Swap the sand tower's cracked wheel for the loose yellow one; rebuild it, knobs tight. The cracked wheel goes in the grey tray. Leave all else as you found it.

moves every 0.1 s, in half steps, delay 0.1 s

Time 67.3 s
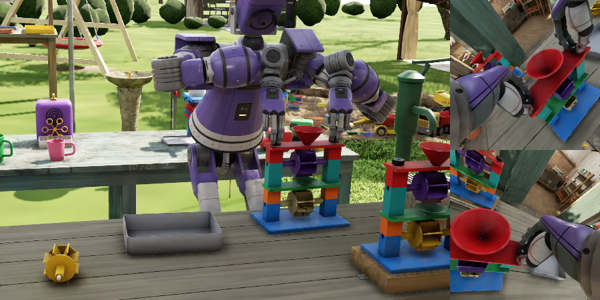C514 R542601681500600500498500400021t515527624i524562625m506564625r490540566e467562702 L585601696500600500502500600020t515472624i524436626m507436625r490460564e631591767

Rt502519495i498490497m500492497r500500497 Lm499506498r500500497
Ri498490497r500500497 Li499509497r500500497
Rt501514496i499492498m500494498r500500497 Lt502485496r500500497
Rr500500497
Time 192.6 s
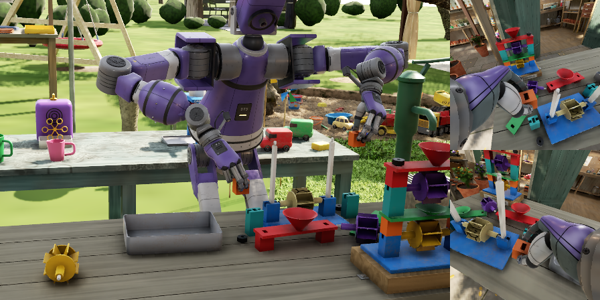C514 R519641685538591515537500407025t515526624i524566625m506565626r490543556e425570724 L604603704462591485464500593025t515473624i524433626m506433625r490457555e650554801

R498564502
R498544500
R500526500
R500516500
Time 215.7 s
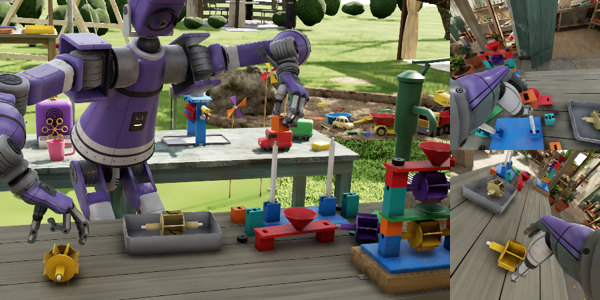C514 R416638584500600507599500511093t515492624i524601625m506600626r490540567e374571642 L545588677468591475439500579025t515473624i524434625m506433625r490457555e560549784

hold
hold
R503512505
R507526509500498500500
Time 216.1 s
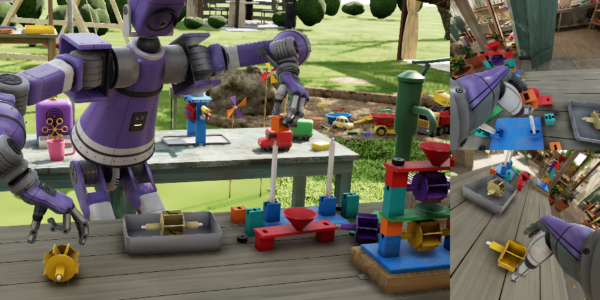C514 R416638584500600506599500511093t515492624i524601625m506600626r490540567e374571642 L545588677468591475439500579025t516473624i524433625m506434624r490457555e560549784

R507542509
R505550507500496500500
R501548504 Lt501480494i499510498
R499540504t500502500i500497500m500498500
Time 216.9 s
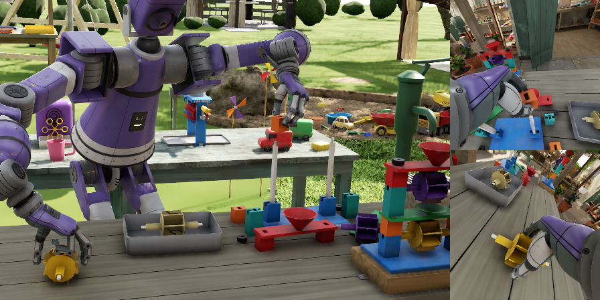C514 R417652586499600507599500513084t515497625i523595625m506597626r490540567e377578641 L545588678468591475439500579025t516473624i524433625m506433625r490457555e560549784

Rt500504500i500494500
Rt500504500i500495500m500495500
Rt500504500i500495500m500495500
Rt500504500i500495500m500495500
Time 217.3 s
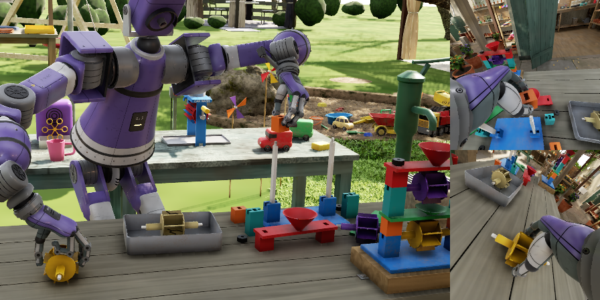C514 R417652586499600507599500513072t515502625i523588625m506591626r490540567e377578641 L545588678468591475439500579025t516473624i524433625m506433625r490457555e560549784

Rt500503500i500495500m500495500
Rt500499500i501500500m500495500
Ri500501500m500495500
Rm500495500
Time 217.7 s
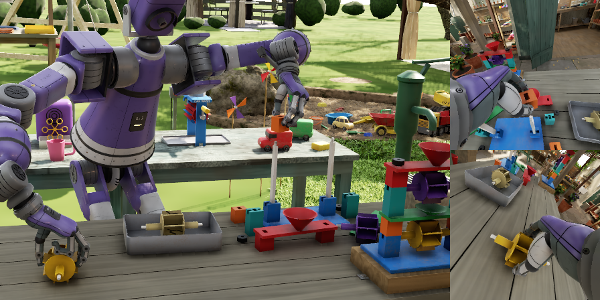C514 R417652586499600507599500513067t515503625i524586625m506584626r490540567e377578641 L545588677468591475439500579025t516473624i524433625m506433625r490457555e560549784

Rm500495500
Rt500499500m500495500
Rm500494500
Rt500501500i500499500m500499500
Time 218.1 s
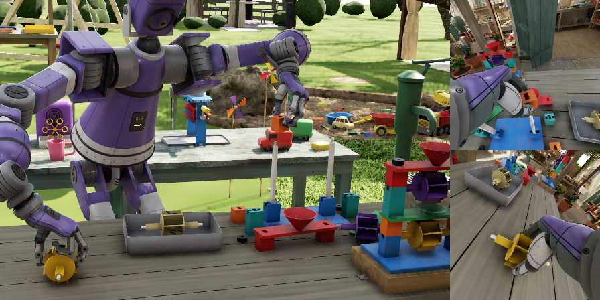C514 R417652586499600507599500513066t515502625i524586625m506579626r490540567e377578641 L545588677468591475439500579025t516473624i524433625m506433625r490457555e560549784

Rt501510500i500495500m500498499r500500498
Rt501520500i500491500m500495498r500500497
R500500500500502500500t501523499i499489499m500491497r500500497
Rt500519499m500491498r500500497
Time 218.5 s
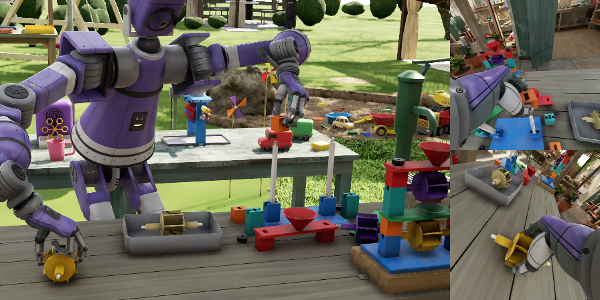C514 R417652586499600507599500513059t515506625i524584625m506577625r490540564e377578641 L545588677468591475439500579025t516473624i524433625m506433625r490457555e560549784

Rt501521498i499487499m500489498r500500497
Rr500500497 Lt500480494i499510497m500508498
Rr500500497
R500498500r500501497
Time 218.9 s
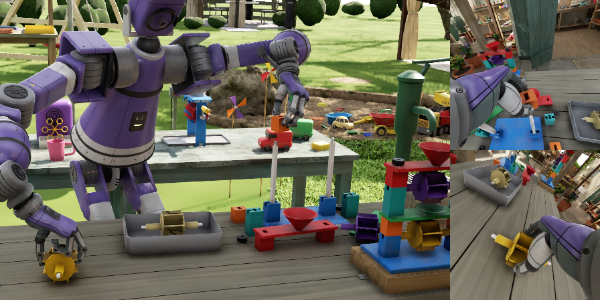C514 R417652586499600507599500512057t515507624i524582625m507575624r490540561e377578641 L545588677468591475439500579025t515473624i524434625m506433625r490457555e560549784

R500484500
R499468504e484476501
R496452512r500501498e469464507
R493442519 Lt503480494m500509496
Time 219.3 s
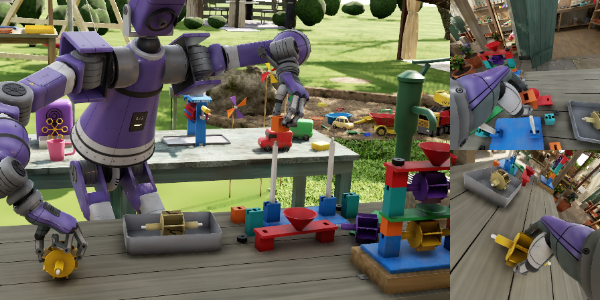C514 R417648586499600506599500512057t515507624i524582625m507575624r490541558e374573642 L545588677468591475439500579025t514473624i524434625m506433625r490457555e560549784

R491436521
R494440515r500501499
R500452498
R507466483
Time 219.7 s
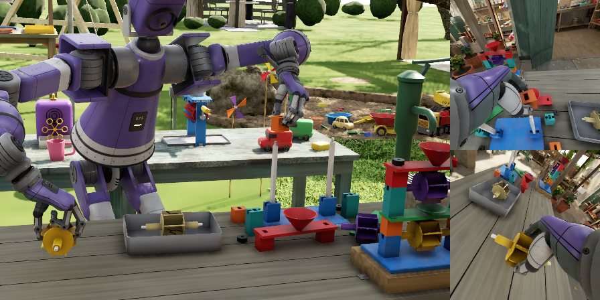C514 R416636590499600506599500512057t515507624i524582625m507575624r490543556e367568645 L545588678468591475439500579025t514473624i524434625m507433625r490457555e560549784

R509482479
R507492483
hold
Lt504480494i498510497m499509497
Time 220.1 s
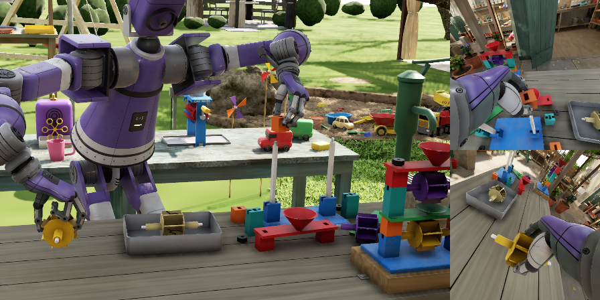C514 R417632586499600507599500512057t515507624i524582625m507575624r490543556e371568643 L546588677468591475439500579025t514473624i524434625m507433625r490457555e560549784

R502500500
hold
hold
hold
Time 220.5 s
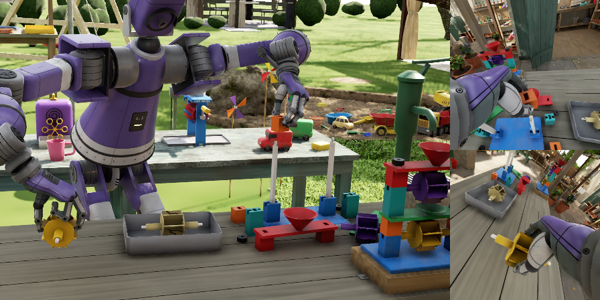C514 R417632586499600507599500512057t515507624i524582625m507575624r490543556e371568643 L545588677468591475439500579025t516473624i524434625m506433625r490457555e560549784

hold
B500502499
B500505498
B499508497
Rm499492499 B499512495
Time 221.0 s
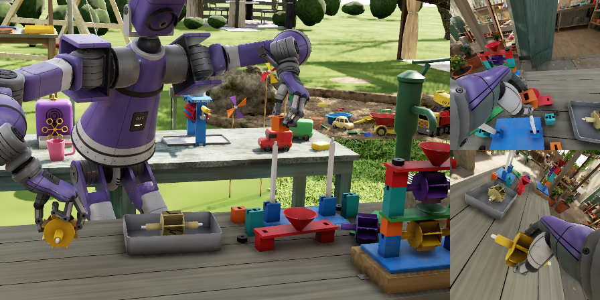C514 R418632587499600507599500512057t515507624i524582625m507575624r490543556e371568644 L546588678468591475439500579025t516473624i524434625m506433625r490457555e561549784

B499515493
B499518492
B498521491
B498524490
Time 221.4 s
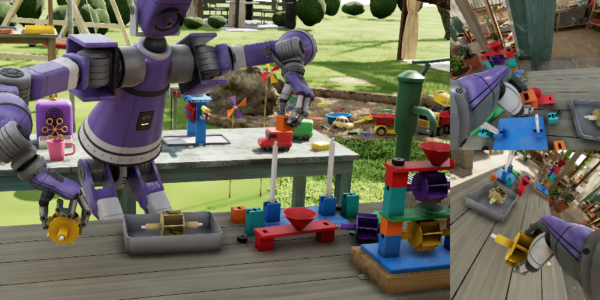C514 R420632592500600507600500509057t515507624i524582625m506575625r490543556e374568650 L550588680467591476441500581025t516473624i524434625m506433625r490457555e567549786

B498527488
B498530487
B498532486
B497535485
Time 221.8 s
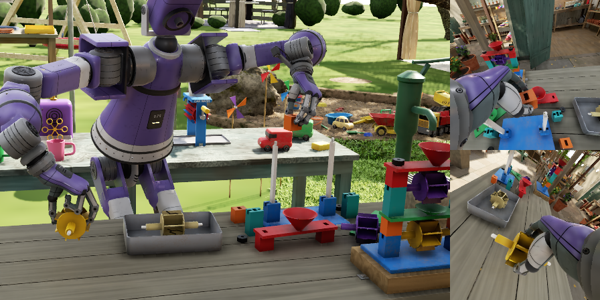C514 R423632600500600507600500506057t515507624i524582625m506575625r490543556e380568660 L556588684466591477444500583025t516473624i524434625m506433625r490457555e577549789

B497536485
B497537484
Lt501480494m500508497 B498538483
B498541482
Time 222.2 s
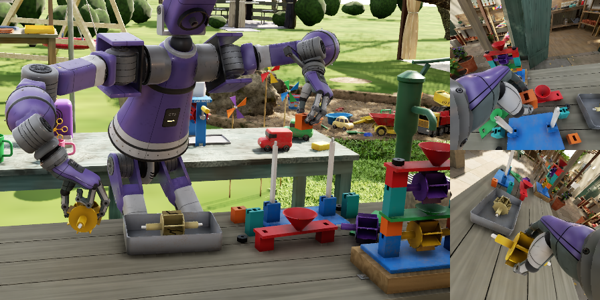C514 R427632611500600507600500501057t515507624i524582625m506575625r490543556e387568673 L565588688465591479448500585025t516473624i524434625m506433625r490457555e591549792

B497541483
B497542482
B497541482
B497541482
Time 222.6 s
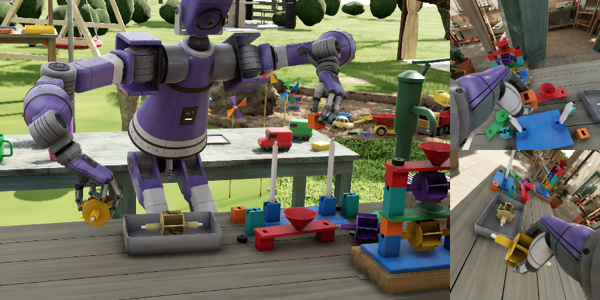C514 R433632623500600506600500496057t515507624i524582625m506575625r490543556e396568686 L575588692464591481452500588025t515473624i524434625m506433625r490457555e606549795

B497541483
B497540483
Rt500521499 B498538483
B498538483
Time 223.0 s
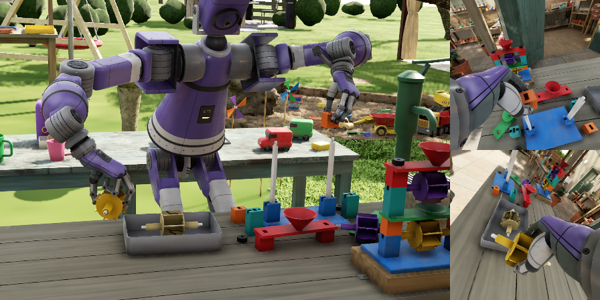C514 R440632633501600506600500491057t515507624i524582625m506575625r490543556e406568699 L584588696463591482457500590025t515473624i524434625m506433625r490457555e620549797

B498536484
B497535485
B497533486
B498531487
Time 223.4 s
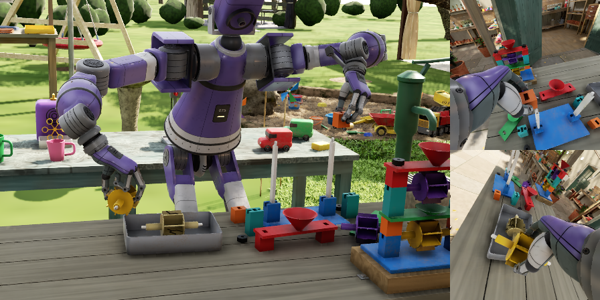C514 R445632642501600506599500487057t514507624i524582625m506575625r490543556e414568709 L592588699463591484461500592025t515473624i524434625m506433625r490457555e633549798

B498528488
B498526489
B498522490
B499519491
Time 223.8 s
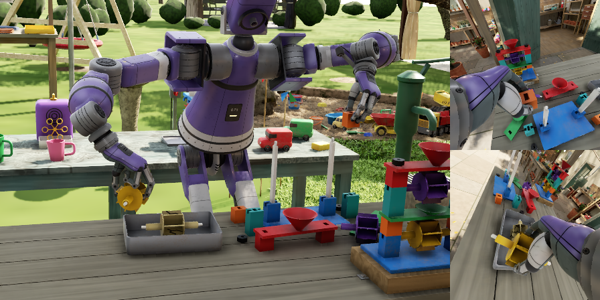C514 R450632649501600506599500483057t514507624i524582625m506575625r490543556e421568717 L599588701462591485464500593025t515473624i524434625m506433625r490457555e642549798

R498500500 B499516493
B499513495
B499509496
B499506497
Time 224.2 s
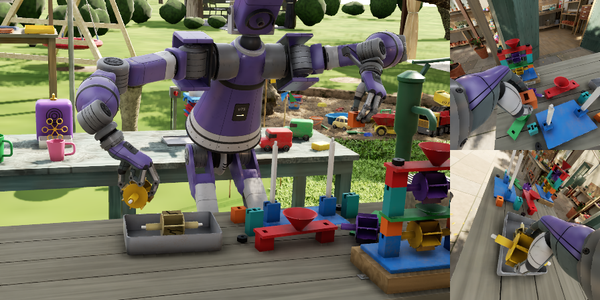C514 R453632652501600506598500482057t514507624i524582625m506575625r490543556e425568721 L602588701462591486465500594025t515473624i524434625m506433625r490457555e647549798

hold
hold
hold
hold
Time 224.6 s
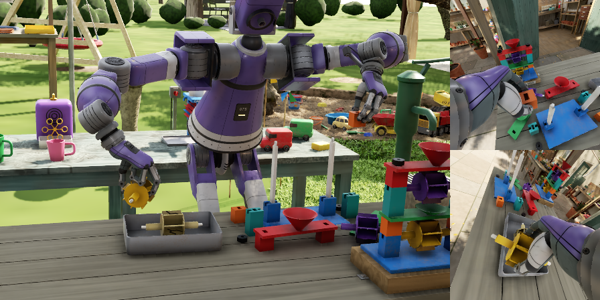C514 R452632653501600506598500482057t514507624i524582625m506575625r490543556e425568721 L602588701462591486466500594025t515473624i524434625m506433625r490457555e648549798

R504486501500502500500
R510472500500506500500
R530456501498512498500
R554448502498516498500
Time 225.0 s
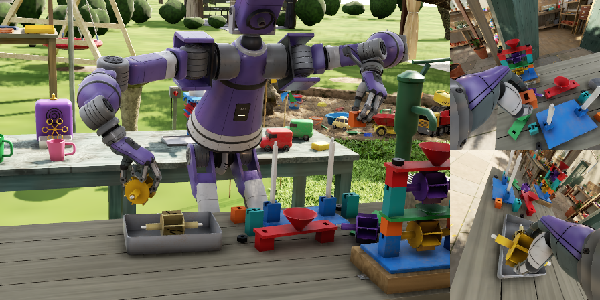C514 R455628653502600506597499477057t514507624i524582625m506575625r490543556e423566723 L602588701462591486466500594025t515473624i524434625m506433625r490457555e648549798

R581450502498520498500
R597460503499520496500
R605472504497520495500
R609482505497522495500e505486493
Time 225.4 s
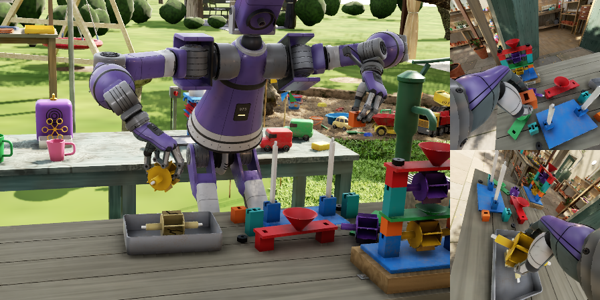C514 R474619653505600504593497464057t514507624i524582625m506575625r490543556e421564725 L602588701462591486466500594025t515473624i524434625m506433625r490457555e648549798

R610490507497524495500 Lt503480494
R612496507499524496500
R609498505499522496500
R611500505499520496500
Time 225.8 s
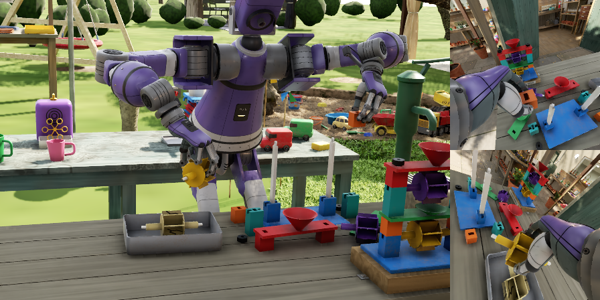C514 R496618655507600501586495449057t514507624i524582625m506575625r490543556e425562721 L602588702462591486466500594025t515473624i524434625m506433625r490457555e648549798

R613502505497522495500e542484462
R611502503497522495500e551478459
R611500503499522496500t502521499
R611500505498520498500
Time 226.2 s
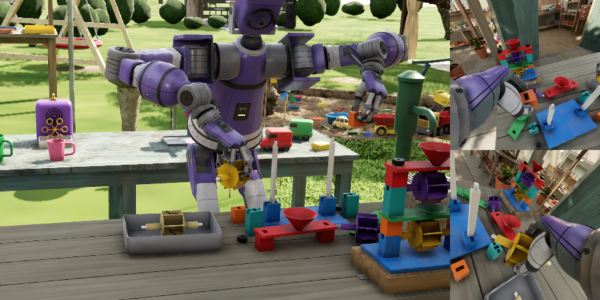C514 R520618655510600498577492437057t514507624i524582625m506575625r490543556e436558712 L602587701462591486466500594025t515473624i524434625m506433625r490457555e648548798

R612502509498522498500
R611500513497522495500
R608500519497522495500e581500464
R607504527497524495500
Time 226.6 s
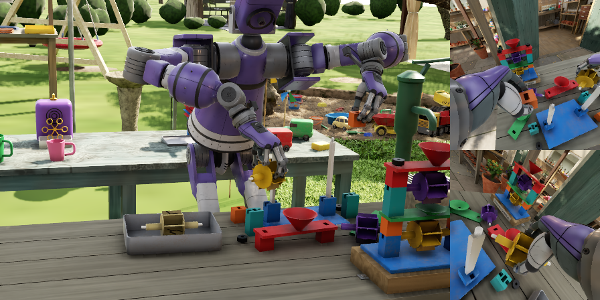C514 R543619658511599495567489427057t515507624i524582625m506575625r490543556e452558704 L602588701462591486466500594025t515473624i524434625m506433625r490457555e648549798

R599506540497524495500
R592514557499524496500
R573524574499524496500e569520485
R557536586497524495500
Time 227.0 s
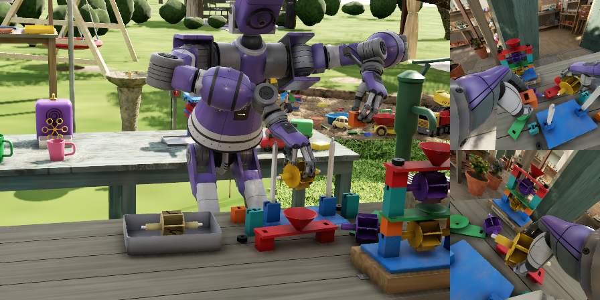C514 R561621669512599492554487417057t515507624i524582625m506575625r490543556e468562700 L602588701462591486466500594025t515473624i524434625m506433625r490457555e648549798

R531552588496524497500
R513562585498522498500
R499570569498520498500e532554503
R494566550498516498500e526546504
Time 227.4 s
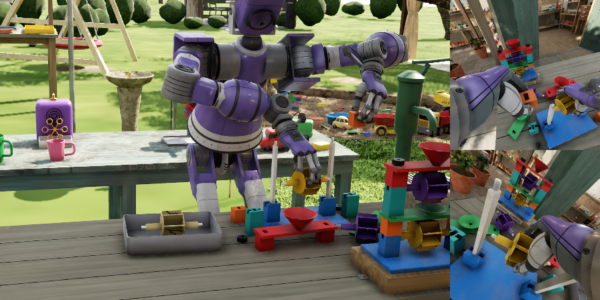C514 R565633686513598488540484410057t515507624i524582625m506575625r490543556e477571699 L602588702462591486466500594025t515473624i524434625m506433625r490457555e648549798

R493554529500512498500e517536505
R495542517500508500500
R499526506500504500500
R499518504500502500500
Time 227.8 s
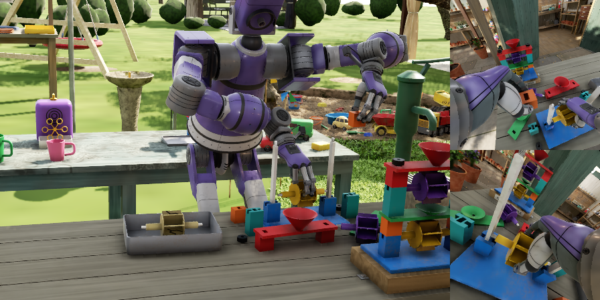C514 R564642690513598486533483407057t515507624i523582625m506575625r490543556e480578700 L602588701462591486466500594025t515473624i524434625m506433625r490457555e648549798

R500510502
hold
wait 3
R500500498500502500500
R497500495
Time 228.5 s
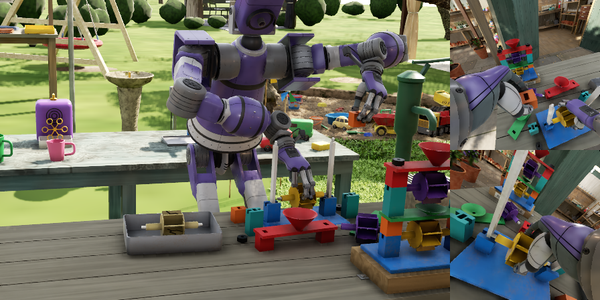C514 R564644690513598486533483407057t515507624i523582625m506575625r490543556e480579700 L602588701462591486466500594025t515473624i524434625m506433625r490457555e648549798

R495502495500502500500
R495504495500502500500
R497508495
R498508498
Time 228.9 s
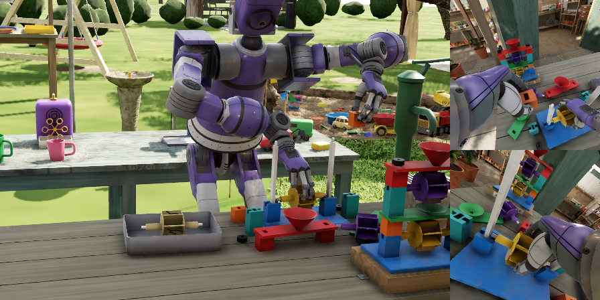C514 R563644689513598486531483407057t515507624i523582625m506575625r490543556e479579700 L602588701462591486466500594025t515473624i524434625m506433625r490457555e648549798

R498508500t500521498m500492499
R500510502
R500508500
hold
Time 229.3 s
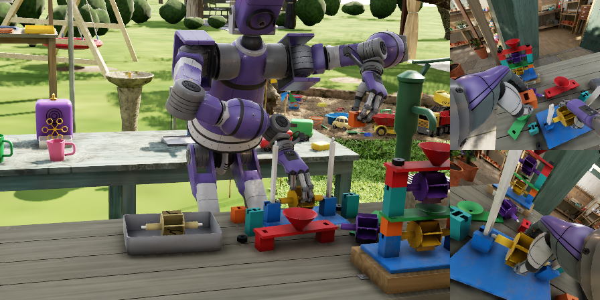C514 R563646689513598486531483407057t515507624i524582625m506576625r490543556e479581701 L602588701462591486466500594025t515473624i524434625m506433625r490457555e648549798

hold
hold
R500504502500502500500
R500508502500502498500t501516500i499491500m500494499
R500508502t500505500i500497500m500498500
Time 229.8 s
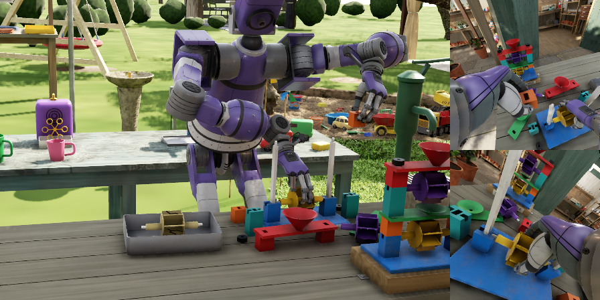C514 R563647689513598486531483406057t514507624i524582625m506576625r490543556e479581701 L602588701462591486466500594025t515473624i524434625m506433625r490457555e648549798

Rt500499500i500501500m500501500
Rt500499500i500501500m500501500
Rt500499500i500501500m500501500
Rt500499500i500502500m500502500
Rt500496500i500505500m500507500r500499502
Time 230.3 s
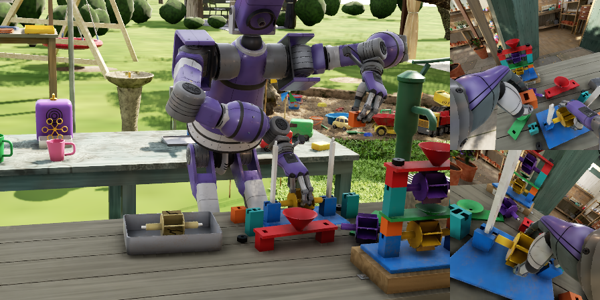C514 R563648689513598486530483406063t514504624i524585625m506578626r490543556e479582701 L602588701462591486466500594025t515473624i524434625m506433625r490457555e648549798

Rt501490500i500511500m500518499r500499505
Rt501487500i500514501m500520500r500499505
Rt500491500i500509501m500515500r500499506
Rt500498500i500504500r500499505
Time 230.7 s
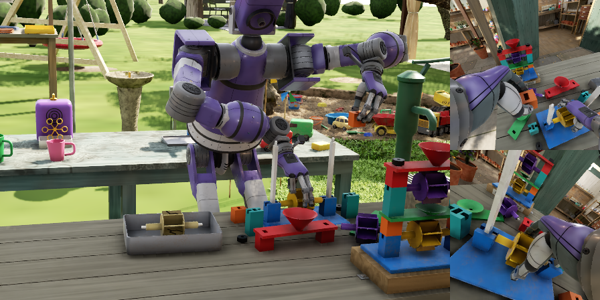C514 R563648689513598486530483406094t515491624i524600626m506599626r490541562e479582701 L602588701462591486466500594025t515473624i524434625m506433625r490457555e648549798

Rt500502501r500499504
hold
hold
R498486502r500500501e499484496
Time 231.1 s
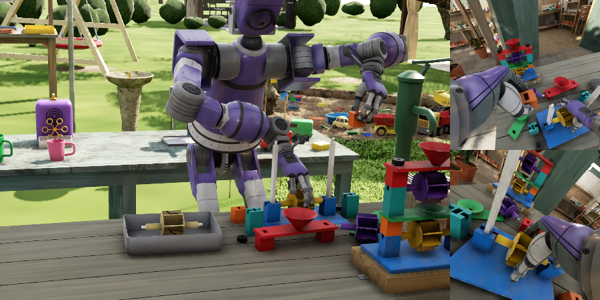C514 R563648689513598486530483406093t515492624i524601626m506601626r490540565e479582701 L602588702462591486466500594025t515473624i524434625m506433625r490457555e648549798

R495468503t500502500i500498500m500498500
R493448507t500507500i500492500m500492500
R488436512502500498500t500511500i500489500m500489500
R476438523507498493500t500511500i500490500m500489500
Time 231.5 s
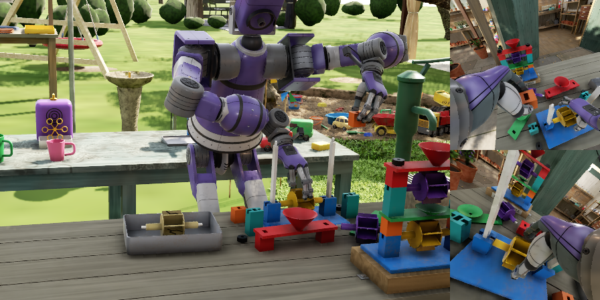C514 R562638691514598487530483406078t515500625i524593626m506594626r490540566e477576700 L602588701462591486466500594025t515473624i524434625m506433625r490457555e648549798

R462454537514494488500t500510500i500490500m500488500e439474503
R442478548519492485500t500510500i500489500m500488500e411484510
R428498549521492481500t500510500i500490500m500490500e389500525
R411520537523492479500t500508500i500496500e366510544
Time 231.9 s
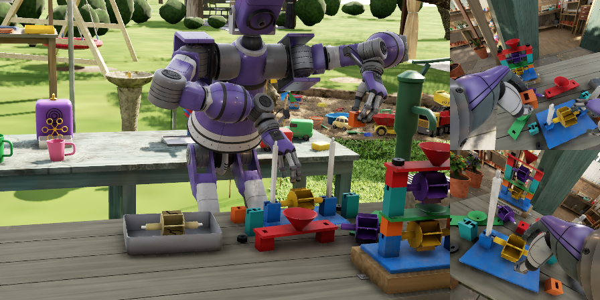C514 R551632700525597499533490406051t515513625i524579626m506579626r490540566e460573702 L602588702462591486466500594025t515473624i524434625m506433625r490457555e648549798

R402532517523490479500t500502500i500497500e352508564
R394528490519492483500t500498500e354492576 Lt501480494i499510497m499508497
R396512464512496488500t500504499i500496499m500497499r500500499e380478578
R404502442507498495500t500502500i500499500m500499500r500499500e411466567
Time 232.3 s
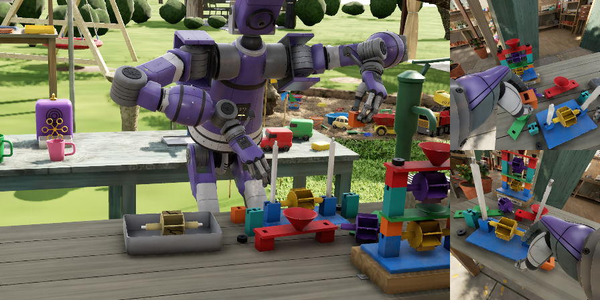C514 R531637699536592513537498407045t515515625i524576626m506576625r490540566e432572716 L602588702462591486466500594025t515473624i524434625m506433625r490457555e648549798

R412502432t500502500r500499500
R432516433i500501500m500501500r500500501
R448534441
R470540459500500498500
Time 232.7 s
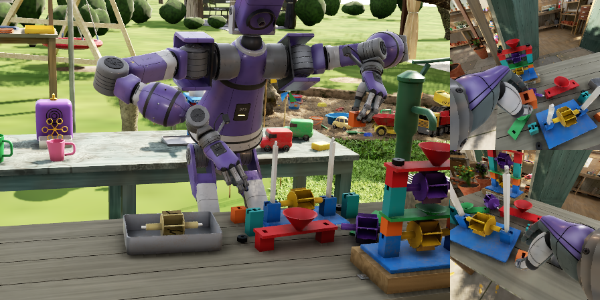C514 R516640686537592514538500407044t515517625i524576625m506576625r490540567e423569724 L602588702462591486466500594025t515473624i524434625m506433625r490457555e648549798

R486536475
R496526487502500500500r500500499
R501518494502500500500
hold
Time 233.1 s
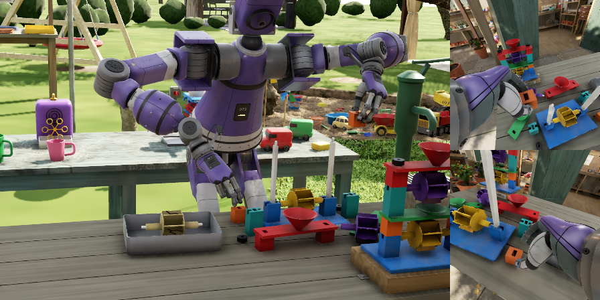C514 R515646683537591516538500408044t515517625i524576625m506576625r490540566e424571723 L602588701462591486466500594025t515473624i524434625m506433625r490457555e648549798

R500504500
hold
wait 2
R504510503
R508520503
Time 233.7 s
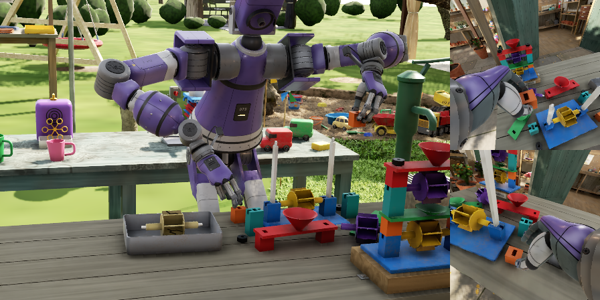C514 R515647683537591515538500408044t515517625i524576625m506576625r490540566e424571723 L602588702462591486466500594025t515473624i524434625m506433625r490457555e648549798

R513532506
R515538506500498500500
R513534506
R512526504t500504500i500497500m500497500
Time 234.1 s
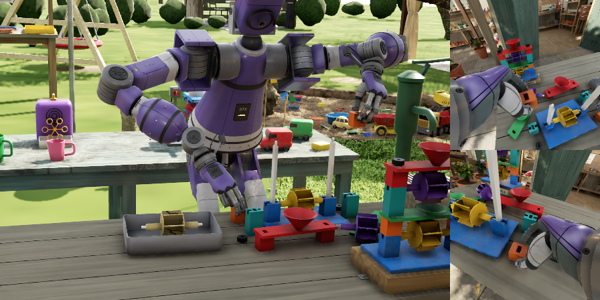C514 R517654684537591516539500408044t515517625i524576625m506576625r490540566e427576721 L602588701462591486466500594025t515473624i524434625m506433625r490457555e648549798

R508518503t500506500i500495500m500495500
R506512503
R504506501t500505500i500495500m500495500
Rt500505500i500495500m500495500
